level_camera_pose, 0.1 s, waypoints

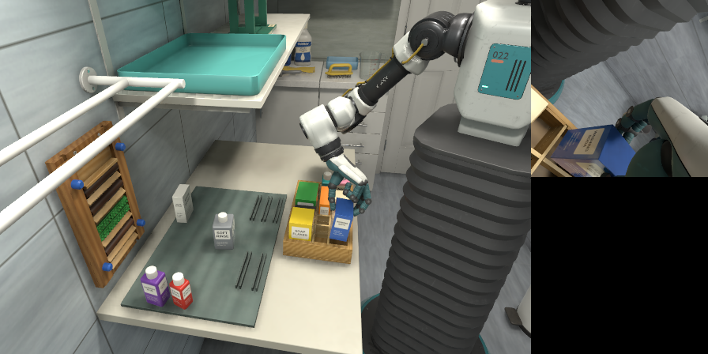R 187 551 717, -16 93 -32, 97 10 -21, 39, tips 15 19 124, 24 73 125, 6 73 125, -10 42 56, -22 42 51. Base. Camera 696, -1 54 84, 100 2 0
R547638429484593468597510479039t500500500i500500500m500500500r500500500l500500500 B500500500

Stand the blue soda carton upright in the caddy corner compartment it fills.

R547638429483594470597511479025t501517497i499491498m500492498l501499500
